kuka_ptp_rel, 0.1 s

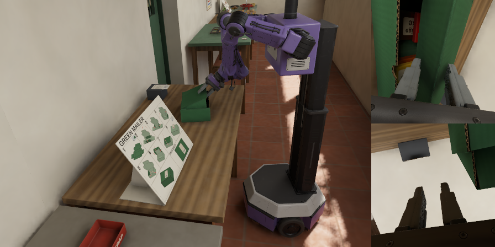R joints 108 -10 3 129 -32 125 -38, 463 -223 134, 98 -4 -17, 4 100 2, 25. L joints 115 -12 40 104 -109 -65 63, 506 -33 120, 72 -1 -70, 70 -1 72, 39. Torso joints 819. Base. Camera 515 1518 781, 6 -88 -48, -100 -2 -8

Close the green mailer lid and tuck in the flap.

L: PTP_REL {A1 -0.41, A2 2.13, A3 1.47, A4 -1.16, A5 4.42, A6 2.17, A7 -7.25}
L: GRIP(37.1)
